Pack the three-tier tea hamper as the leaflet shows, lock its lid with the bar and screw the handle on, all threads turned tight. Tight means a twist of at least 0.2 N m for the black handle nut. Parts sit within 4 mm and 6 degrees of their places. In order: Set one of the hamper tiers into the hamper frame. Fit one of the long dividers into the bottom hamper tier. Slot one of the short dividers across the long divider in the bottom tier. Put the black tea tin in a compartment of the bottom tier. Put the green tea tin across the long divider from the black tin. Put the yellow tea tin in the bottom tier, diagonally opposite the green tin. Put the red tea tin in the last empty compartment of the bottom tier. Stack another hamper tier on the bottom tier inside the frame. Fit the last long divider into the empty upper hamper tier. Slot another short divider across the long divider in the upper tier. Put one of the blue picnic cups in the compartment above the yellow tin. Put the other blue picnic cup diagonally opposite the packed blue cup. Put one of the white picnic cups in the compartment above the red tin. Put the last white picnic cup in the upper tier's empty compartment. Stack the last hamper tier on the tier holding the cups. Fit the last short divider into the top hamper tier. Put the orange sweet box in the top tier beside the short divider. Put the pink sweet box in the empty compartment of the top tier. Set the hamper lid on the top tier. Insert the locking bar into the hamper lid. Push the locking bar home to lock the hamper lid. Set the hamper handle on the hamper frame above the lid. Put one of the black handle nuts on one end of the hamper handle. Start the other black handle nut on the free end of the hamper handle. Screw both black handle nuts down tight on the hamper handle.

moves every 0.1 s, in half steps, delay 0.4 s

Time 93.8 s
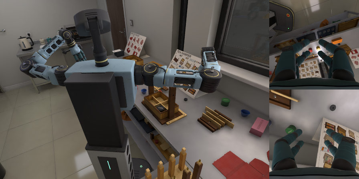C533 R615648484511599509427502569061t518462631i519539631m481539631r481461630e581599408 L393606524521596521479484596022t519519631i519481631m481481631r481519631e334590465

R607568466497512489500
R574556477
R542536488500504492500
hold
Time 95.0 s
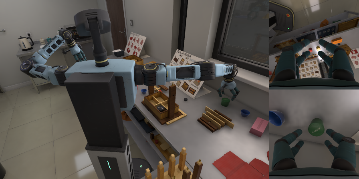C533 R653673472521598502438512578061t518462631i519539631m481539631r481461630e583597426 L393606524521596521479484596022t519519631i519481631m481481631r481519631e334591465

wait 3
R495518497t500505500i500494500m500495500r500506500
R491540496
R491554496t500505500m500495500
R493552496t500505500i500495500m500495500r500505500
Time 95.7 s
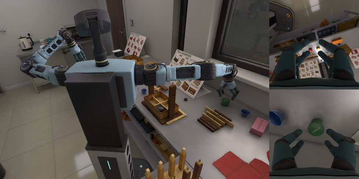C533 R653673472521598502438512578061t518462631i519539631m481539631r481461630e583597426 L393606524521596521479484596022t519519631i519481631m481481631r481519631e334591465

R495536497t500505500i500495500m500495500r500505500
Rt500505500m500495500
Rt500505500i500495500m500495500r500504500
Rt500505500i500496500m500495500r500504500
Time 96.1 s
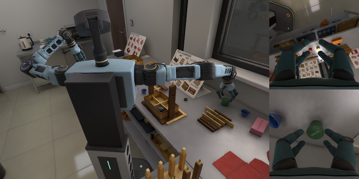C533 R652677472521598502438512578052t518466631i519534631m481535631r481466630e583597427 L393606524521596521479484596022t519519631i519481631m481481631r481519631e334591465

Ri500496500m500495500r500504500
Rt500501500i500499500m500499500r500501500
Rt500506499i500490499m500490498r500509499
Rt500511497i500482496m500481495r500518496
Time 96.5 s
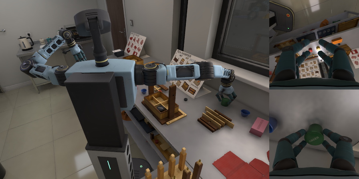C533 R652682471521598502438512578042t518471631i519530631m481530631r481470630e583598429 L393606524521596521479484596022t519519631i519481631m481481631r481519631e334591465

Rt500515495i500477493m500476492r500523493
hold
Rr500522493
hold
hold
